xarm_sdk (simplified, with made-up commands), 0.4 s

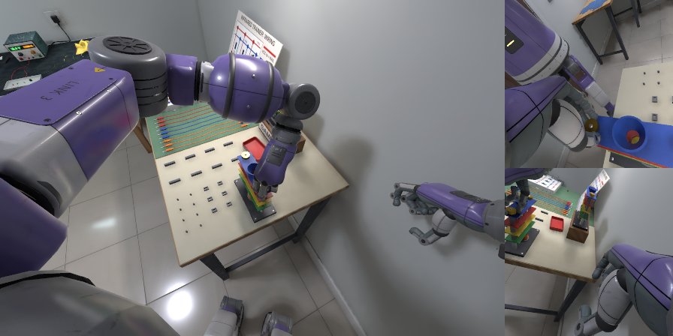R 327 -248 202, -7 16 -98, 91 42 0, 30, tips 16 16 107, 16 78 108, 6 44 74, -10 40 66. L 345 57 168, 0 1 -100, 99 -16 0, 19, tips 16 -29 124, 25 -62 126, 7 -64 126, -10 -42 56. Base. Camera 94 20 605, 56 16 -82, 27 -96 0
right.set_servo_cartesian([327.3, -247.7, 202.1, 179.8, -10.0, 115.1])
right.set_gripper_position(264)
right.move_thumb(15.8, 16.0, 107.3)
right.move_index(15.9, 78.0, 107.7)
right.move_middle(6.1, 43.6, 74.2)
right.move_ring(-10.1, 40.5, 66.1)
left.set_servo_cartesian([345.1, 56.8, 167.6, 179.9, -0.5, 80.5])
left.set_gripper_position(171)
left.move_thumb(15.7, -28.7, 124.3)
left.move_index(25.1, -62.0, 125.9)
left.move_middle(7.0, -64.0, 125.6)
left.move_ring(-10.2, -42.3, 55.8)
base.move(0.0, 0.0, 0.0)

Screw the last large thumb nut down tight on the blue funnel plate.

right.set_servo_cartesian([327.2, -247.5, 202.3, 179.8, -10.0, 115.1])
right.set_gripper_position(267)
right.move_thumb(15.2, 15.8, 106.9)
right.move_index(15.7, 78.1, 107.7)
right.move_middle(6.1, 43.7, 74.2)
right.move_ring(-10.1, 40.5, 66.2)
left.set_servo_cartesian([344.9, 57.9, 168.7, 179.3, -0.2, 130.5])
left.set_gripper_position(235)
left.move_thumb(15.8, -25.5, 124.3)
left.move_index(24.1, -65.9, 125.9)
left.move_middle(6.6, -67.3, 125.6)
left.move_ring(-10.2, -41.8, 55.7)
base.move(-0.1, 0.0, 0.0)
